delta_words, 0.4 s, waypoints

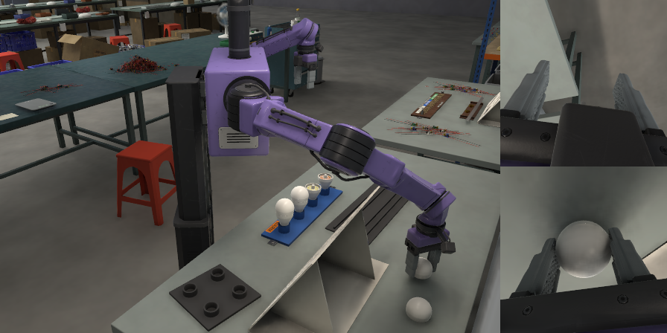R 449 736 897, 0 100 0, -95 0 -31, 56. L 218 444 1712, 0 100 0, -51 0 86, 76. Base. Camera 770, 0 43 90, 100 1 0

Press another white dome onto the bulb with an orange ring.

R right 21 up 51 away 61 tipaway 0 close 10 L right 0 B500500500
